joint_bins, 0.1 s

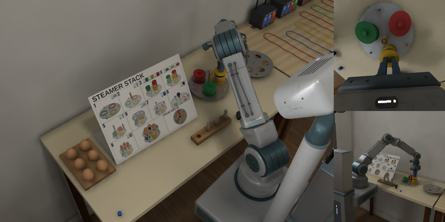R joints 17 46 -34 84 28 59 60, 520 -364 93, 0 -1 -100, 89 -45 0, 12. Torso joints 537. Base. Camera -162 700 1187, 46 -48 -75, -72 -70 0

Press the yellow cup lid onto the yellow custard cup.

128 129 129 129 129 126 127 1 128 128 128 128
